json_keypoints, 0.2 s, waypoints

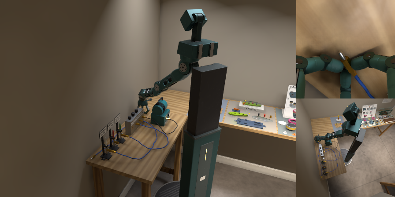R 615 53 839, 0 1 -100, -89 46 0, 13, tips 0 -13 133, 16 9 135, -11 7 135. Base. Camera -1116 1014 1930, 78 -46 -43, -50 -86 1
{"arm": {"points": [614.5, 51.8, 959.0, 629.3, 45.2, 838.9, 599.8, 60.7, 839.0], "thumb": [0.0, -13.1, 133.2], "index": [16.2, 9.4, 135.3], "middle": [-11.3, 6.5, 134.6]}, "base": [0.0, 0.0, 0.000]}

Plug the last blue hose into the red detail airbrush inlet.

{"arm": {"points": [614.4, 51.7, 958.9, 623.3, 48.1, 838.9, 605.6, 57.4, 839.0], "thumb": [0.0, -7.2, 128.7], "index": [-1.3, -0.7, 123.3], "middle": [1.1, -0.9, 123.6]}}
